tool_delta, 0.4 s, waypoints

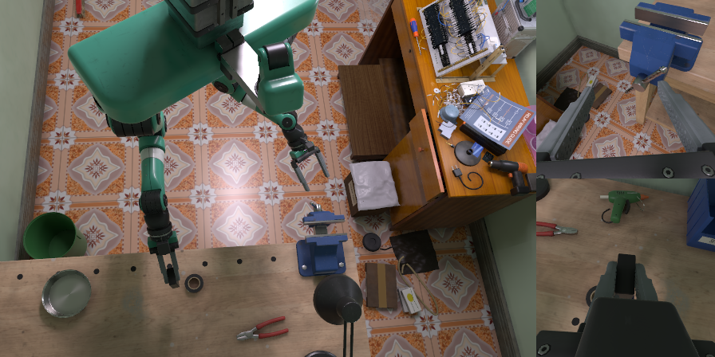R -140 1311 168, 20 62 -76, -97 0 -26, 21. L 322 1376 513, 49 57 -65, -80 0 -60, 80. Base. Camera 2393, 10 93 35, 99 -11 0

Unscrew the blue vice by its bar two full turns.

R473656499454500537479 B500500500
